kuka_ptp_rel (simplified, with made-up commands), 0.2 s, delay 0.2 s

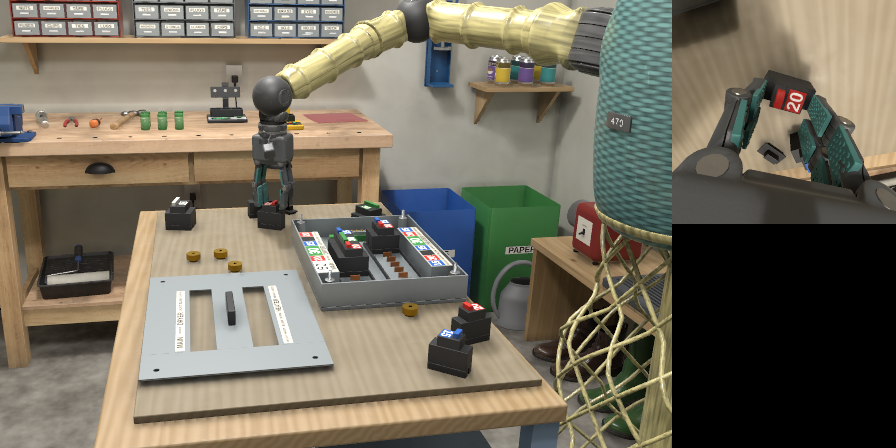R joints 104 71 58 100 -89 -71 -25, 688 -519 79, 0 0 -100, 80 -60 0, 48. Torso joints 751. Base. Camera 1054 1020 528, -30 -90 -31, -95 31 2

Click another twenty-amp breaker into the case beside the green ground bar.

PTP_REL {A1 -0.02, A2 -0.04, A3 -0.01, A4 -0.07, A5 0.04, A6 0.03, A7 -0.04}
